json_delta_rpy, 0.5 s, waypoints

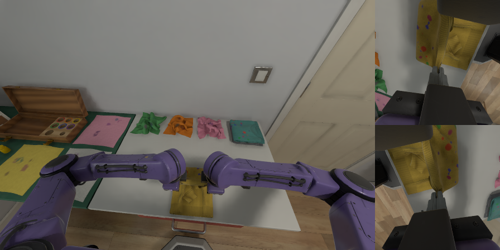R 355 -63 909, 21 0 -98, 98 1 21, 3. L 351 77 909, 21 0 -98, -98 -2 -21, 4. Base. Head 6 46. Camera 130 8 1455, 69 7 -72, 10 -100 0

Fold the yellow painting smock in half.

{"right": {"position": {"x": -37.0, "y": -0.7, "z": -43.2}, "rotation": {"roll": -0.1, "pitch": -5.9, "yaw": 0.0}, "grip": 0.06}, "left": {"position": {"x": -37.8, "y": 0.3, "z": -42.7}, "rotation": {"roll": 0.3, "pitch": -5.9, "yaw": 0.0}, "grip": 0.05}, "base": {"forward": 0.2, "left": 0.0, "turn_left": 0.0}}
